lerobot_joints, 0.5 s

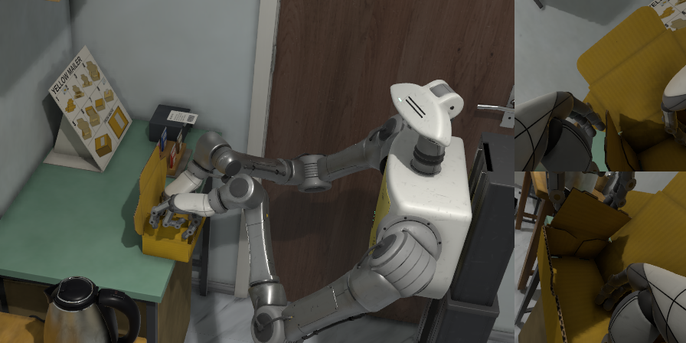R joints 30 31 -24 109 45 -80 1, 643 -175 18, 1 0 -100, 73 68 0, 61, tips 12 12 134, 26 89 135, 7 90 135, -11 43 71. L joints 36 -1 -46 104 -26 -97 55, 628 -34 114, 38 5 -93, -92 -12 -38, 65, tips 12 -12 134, 26 -93 136, 7 -93 135, -11 -44 72. Torso joints 617. Base. Camera 273 1370 1347, 9 -81 -58, -98 -16 8
{"right_j1.pos": 30.4, "right_j2.pos": 31.3, "right_j3.pos": -24.1, "right_j4.pos": 108.7, "right_j5.pos": 45.3, "right_j6.pos": -80.4, "right_j7.pos": 1.1, "right_grip.pos": 59, "right_thumb_x.pos": 12.3, "right_thumb_y.pos": 12.2, "right_thumb_z.pos": 133.8, "right_index_x.pos": 25.5, "right_index_y.pos": 88.9, "right_index_z.pos": 135.2, "right_middle_x.pos": 6.6, "right_middle_y.pos": 89.5, "right_middle_z.pos": 135.0, "right_ring_x.pos": -10.8, "right_ring_y.pos": 43.3, "right_ring_z.pos": 71.4, "left_j1.pos": 36.5, "left_j2.pos": -0.9, "left_j3.pos": -45.6, "left_j4.pos": 103.7, "left_j5.pos": -26.4, "left_j6.pos": -97.5, "left_j7.pos": 55.2, "left_grip.pos": 62, "left_thumb_x.pos": 12.3, "left_thumb_y.pos": -12.1, "left_thumb_z.pos": 134.1, "left_index_x.pos": 25.9, "left_index_y.pos": -92.7, "left_index_z.pos": 135.6, "left_middle_x.pos": 6.6, "left_middle_y.pos": -93.0, "left_middle_z.pos": 135.2, "left_ring_x.pos": -10.8, "left_ring_y.pos": -43.8, "left_ring_z.pos": 71.6, "t1.pos": 617.3, "forward.pos": 0.0, "left.pos": 0.0, "turn_left.pos": 0.0}

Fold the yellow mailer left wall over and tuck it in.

{"right_j1.pos": 30.4, "right_j2.pos": 31.1, "right_j3.pos": -24.8, "right_j4.pos": 107.4, "right_j5.pos": 45.3, "right_j6.pos": -80.4, "right_j7.pos": 0.7, "right_grip.pos": 63, "right_thumb_x.pos": 12.4, "right_thumb_y.pos": 12.6, "right_thumb_z.pos": 134.9, "right_index_x.pos": 27.5, "right_index_y.pos": 95.0, "right_index_z.pos": 136.2, "right_middle_x.pos": 6.0, "right_middle_y.pos": 93.7, "right_middle_z.pos": 136.3, "right_ring_x.pos": -10.7, "right_ring_y.pos": 43.0, "right_ring_z.pos": 70.7, "left_j1.pos": 40.0, "left_j2.pos": 8.9, "left_j3.pos": -44.8, "left_j4.pos": 111.5, "left_j5.pos": -0.7, "left_j6.pos": -95.2, "left_j7.pos": 48.1, "left_grip.pos": 66, "left_thumb_x.pos": 11.8, "left_thumb_y.pos": -8.6, "left_thumb_z.pos": 134.1, "left_index_x.pos": 25.8, "left_index_y.pos": -93.3, "left_index_z.pos": 135.6, "left_middle_x.pos": 6.6, "left_middle_y.pos": -92.5, "left_middle_z.pos": 135.2, "left_ring_x.pos": -10.8, "left_ring_y.pos": -43.9, "left_ring_z.pos": 71.6, "t1.pos": 615.9, "forward.pos": 0.0, "left.pos": 0.0, "turn_left.pos": 0.0}
